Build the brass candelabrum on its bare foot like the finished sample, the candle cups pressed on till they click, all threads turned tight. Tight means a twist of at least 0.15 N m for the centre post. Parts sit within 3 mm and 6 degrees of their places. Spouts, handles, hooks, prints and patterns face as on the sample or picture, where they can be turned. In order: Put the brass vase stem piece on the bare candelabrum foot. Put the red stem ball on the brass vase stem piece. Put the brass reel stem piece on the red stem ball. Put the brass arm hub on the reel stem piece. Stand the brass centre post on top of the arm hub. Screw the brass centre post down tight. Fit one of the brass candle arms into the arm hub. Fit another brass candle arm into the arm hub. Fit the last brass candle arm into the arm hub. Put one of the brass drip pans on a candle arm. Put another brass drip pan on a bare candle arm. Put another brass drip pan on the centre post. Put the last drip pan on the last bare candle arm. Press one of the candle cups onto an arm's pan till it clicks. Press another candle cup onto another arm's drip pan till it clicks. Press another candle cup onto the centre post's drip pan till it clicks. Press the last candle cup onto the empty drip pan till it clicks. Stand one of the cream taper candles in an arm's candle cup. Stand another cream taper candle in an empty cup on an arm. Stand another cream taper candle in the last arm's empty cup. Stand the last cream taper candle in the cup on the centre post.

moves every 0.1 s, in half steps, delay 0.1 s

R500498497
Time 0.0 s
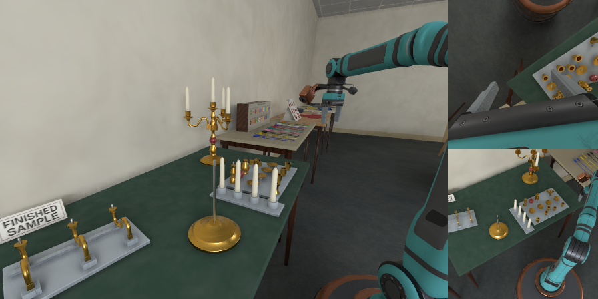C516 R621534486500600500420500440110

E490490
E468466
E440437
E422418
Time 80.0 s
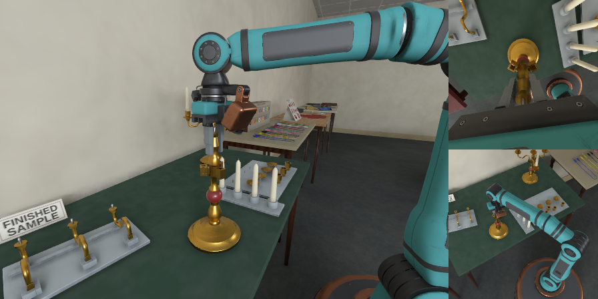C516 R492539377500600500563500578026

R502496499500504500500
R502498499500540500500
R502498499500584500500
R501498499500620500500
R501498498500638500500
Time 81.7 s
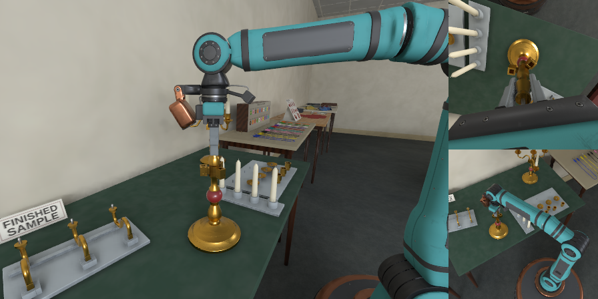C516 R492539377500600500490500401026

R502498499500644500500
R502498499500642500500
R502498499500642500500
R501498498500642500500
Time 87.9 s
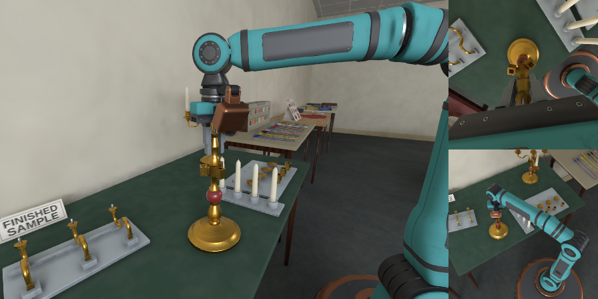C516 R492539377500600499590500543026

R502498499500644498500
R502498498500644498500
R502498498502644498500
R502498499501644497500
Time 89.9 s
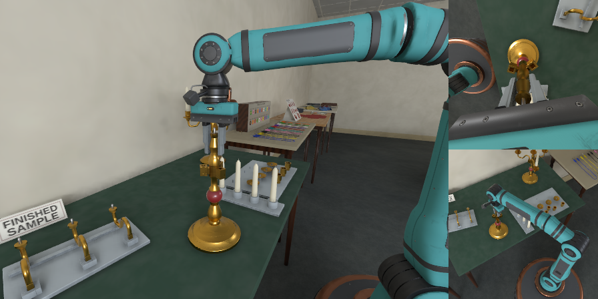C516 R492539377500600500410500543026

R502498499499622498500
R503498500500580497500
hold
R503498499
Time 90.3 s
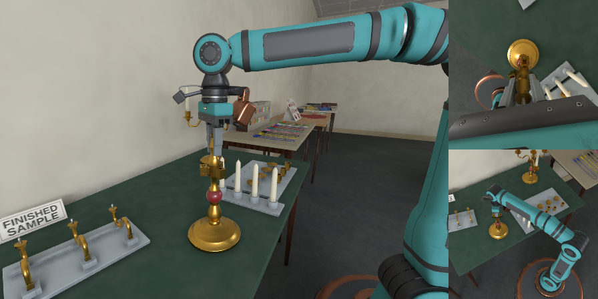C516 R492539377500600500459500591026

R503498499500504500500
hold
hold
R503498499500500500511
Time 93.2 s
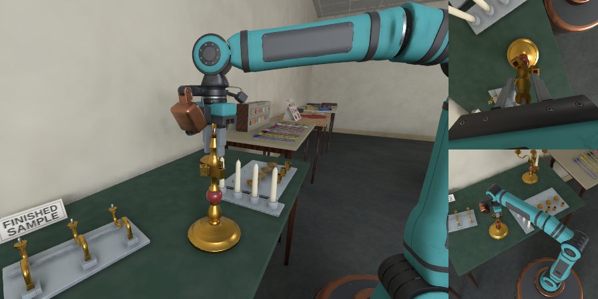C516 R492539377500600499578499438037

R503498501500358500500
R504498499500358500500
R502498500500358500500
R504498500500356500500
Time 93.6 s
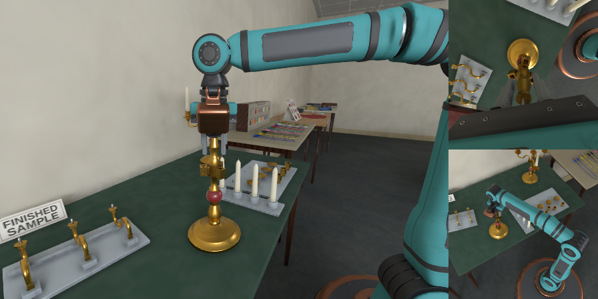C516 R492539377500600500599500513037

R502498500500362500500
R503498499500398500500
R503496500500442500500
hold
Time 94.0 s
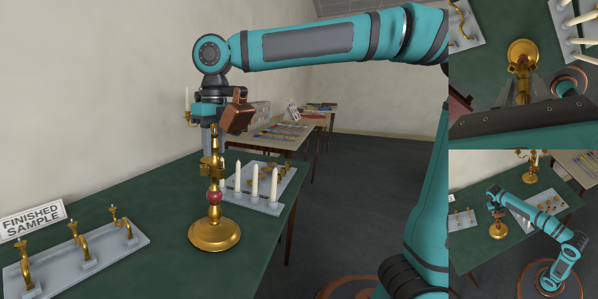C516 R492540377500600500567500574037

hold
hold
R502498499500500500481
hold
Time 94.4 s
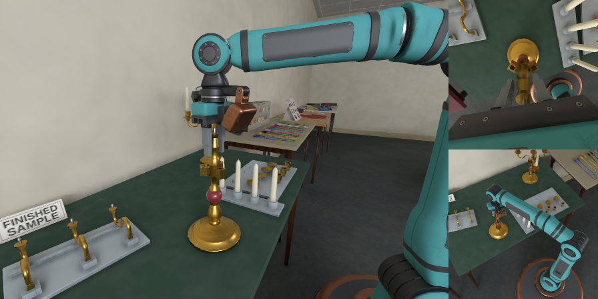C516 R492539377500600500563500578035

hold
R502498499
R502498499500506500500
R502498499500540500500
R502498499500584500500
R501498499500620500500
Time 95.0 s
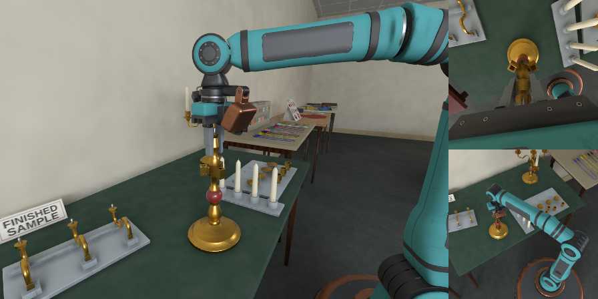C516 R492539377501600500566500575026

R501498498500638500500
R503498499500644500500
R503498499500644500500
R502498498500644500500
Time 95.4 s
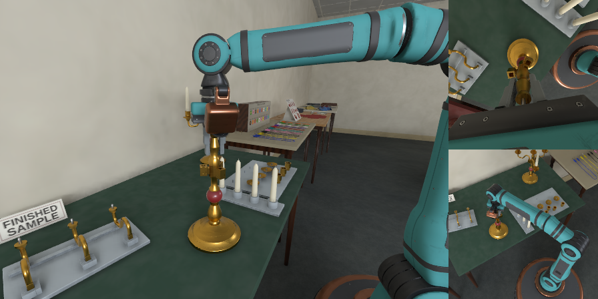C516 R492539377500600500599500514026

R502498498500644500500
R502498499502644499500
R502498499502644499500
R502498499502642499500
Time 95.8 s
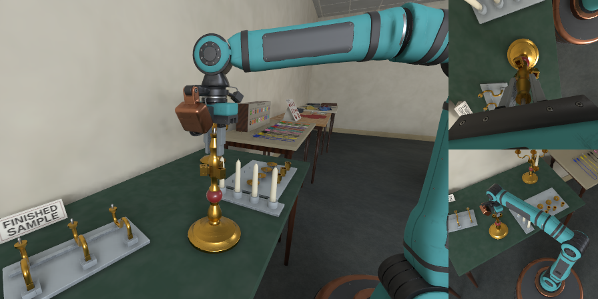C516 R492539377500600499578500438026

R501498498500642500500
R501498498500642500500
R503498499500644500500
R502498498500644500500
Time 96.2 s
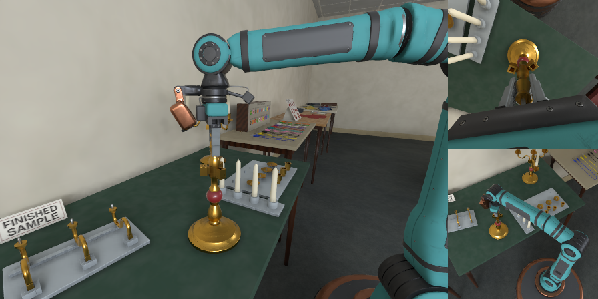C516 R492540377501600500510499401026

R502498498502644500500
R502498499502642499500
R502498499502642499500
R502498499502644499500
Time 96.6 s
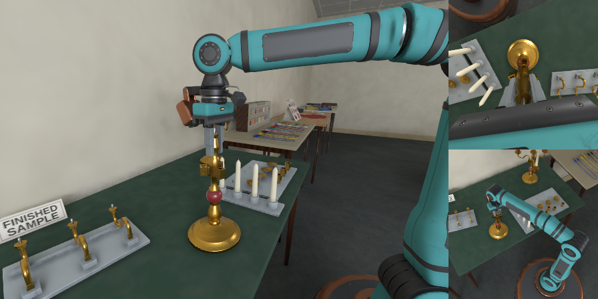C516 R492540377500600499435499424026

R501498498501644498500
R503498499501644498500
R502498499501642498500
R502498500500642498500
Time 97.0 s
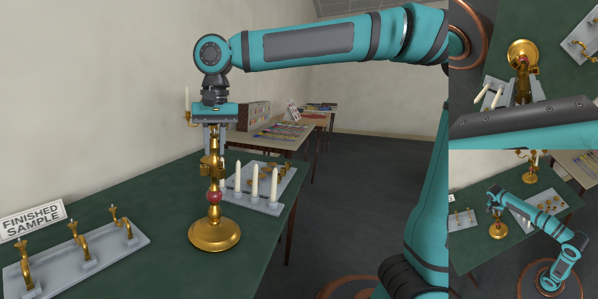C516 R492540377500600499401500485026

R502498500500642498500
R502498499499644498500
R502498499501638497500
R501498499500604497500
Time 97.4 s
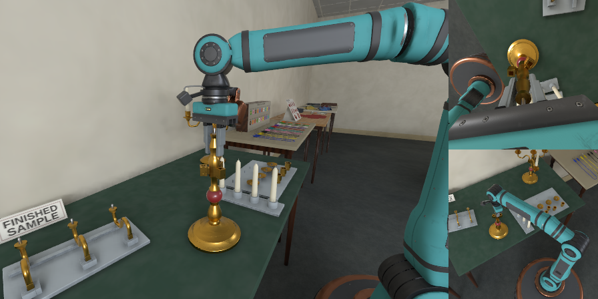C516 R492540377499600500427500568026

hold
R503498499498522499500
hold
hold
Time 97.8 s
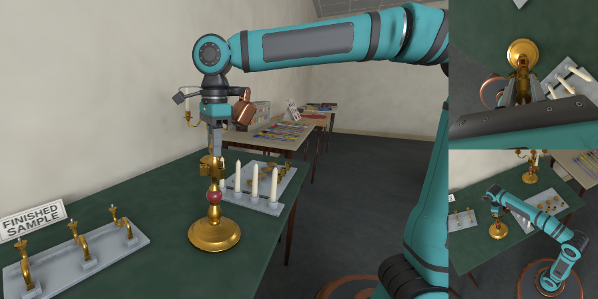C516 R492540377500600500464500593026

hold
R503498499498500499511
hold
hold
hold
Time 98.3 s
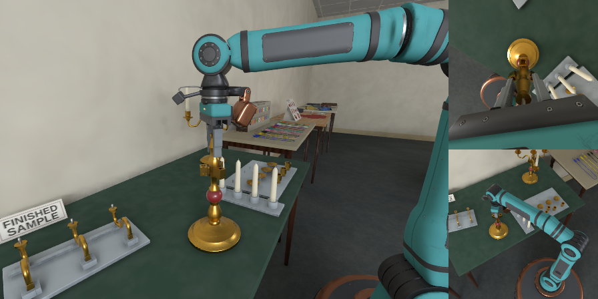C516 R492540377501600500464500593037

R503498499499478502500
R503498499499436502500
R503498499499394502500
R503496499500366500500
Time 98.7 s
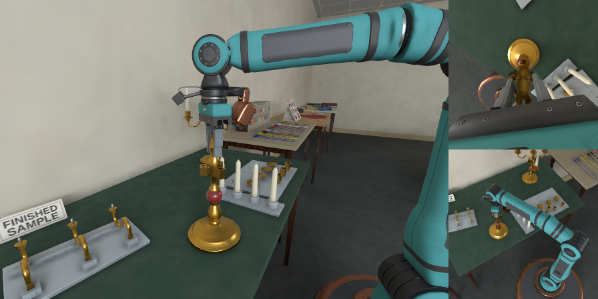C516 R492540377500600500454501589037

R503496500500356500500
R503496500500352500500
R503498501498352501500
R504498499499352503500
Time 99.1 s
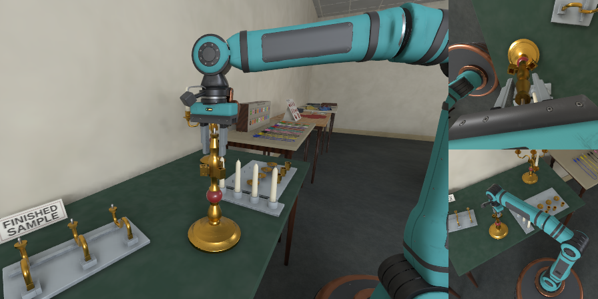C516 R492540377501600500405501532037

R502498500500354502500
R504498498500354502500
R503498499500354500500
R503498499500352500500
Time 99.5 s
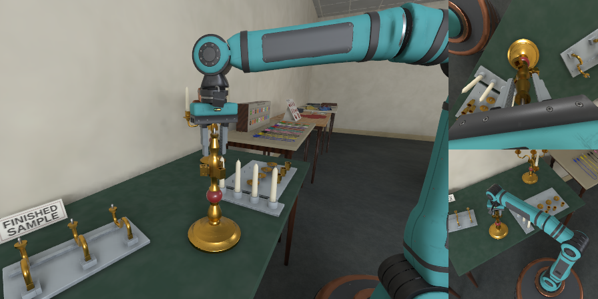C516 R492540377500600500412500452037

R503496500499352502500
R503496500498352501500
R503496501498354501500
R502498500500354500500
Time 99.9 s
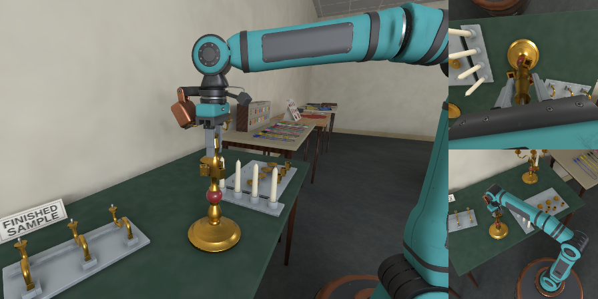C516 R492540377501600500477500403037

R502498500500354502500
R504498499500352502500
R504496500497352501500
R503496499498352499500
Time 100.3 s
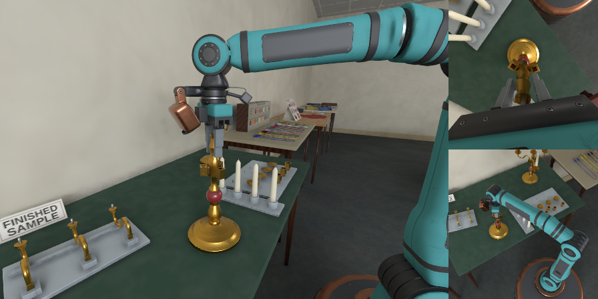C516 R491540377500600500556500417037

R503498500500354500500
R502498499500354500500
R504498499500354500500
R502496500500352500500
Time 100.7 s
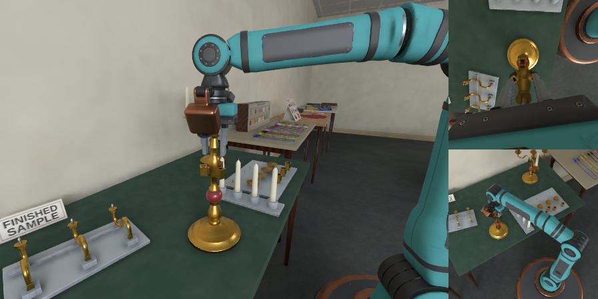C516 R492540377500600500599500485037

R502498500500374500500
R502498501500418500500
R503498499500460500500
hold
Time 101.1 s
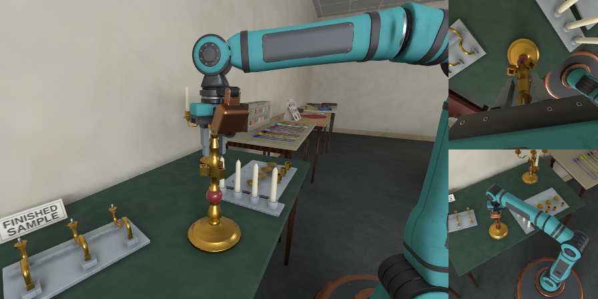C516 R492540377500600500584500555037

hold
hold
R503496500500502500481
hold
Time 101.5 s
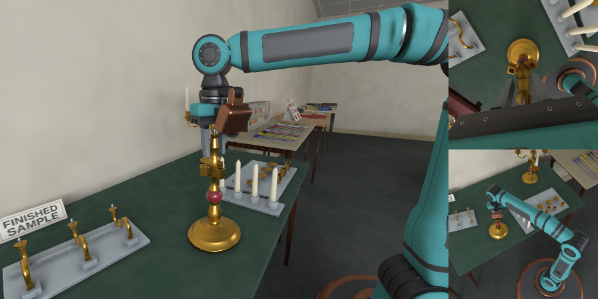C516 R492540377500600500580500559037

hold
R501498498500500500500
R503498500500520500500
R503498500500562500500
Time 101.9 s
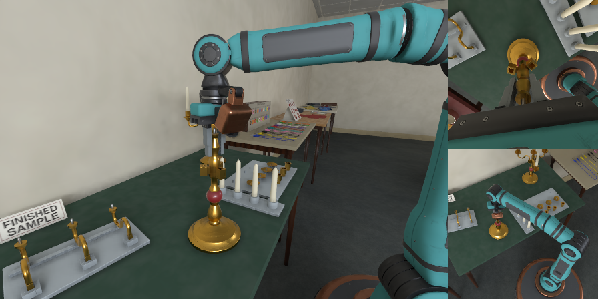C516 R492540377500600500581500559026

R503498500500604500500
R503498499500632500500
R503498499500640500500
R502498500500644500500
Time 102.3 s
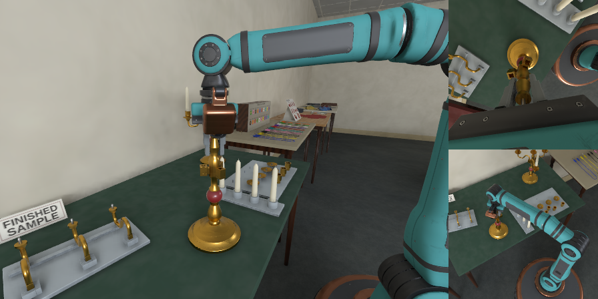C516 R492540377500600500600500507026

R502498500500644500500
R502498500500644500500
R502498499500644500500
R502498499502644499500
